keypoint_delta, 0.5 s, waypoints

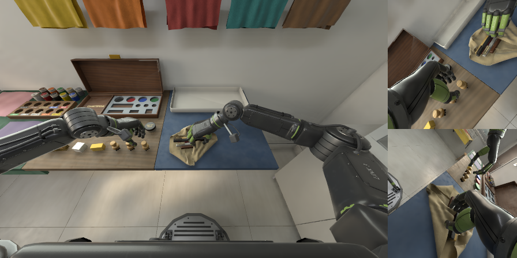R 24 492 346, -8 99 10, -99 -7 -14, 34, tips 15 22 124, 21 72 125, 4 72 125, -12 72 121, -28 74 109. L -233 435 323, -1 100 0, -34 0 -94, 28, tips 15 -25 125, 21 -68 126, 4 -68 125, -13 -69 121, -28 -71 110. Base. Head 0 49. Camera 1329, 0 75 66, 100 0 0

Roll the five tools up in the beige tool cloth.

R501508499496500499505501500t500500500i500500500m500500500r500500500l500500500 L500500500499500496502500504t500500500i500500500m500500500r500500500l500500500
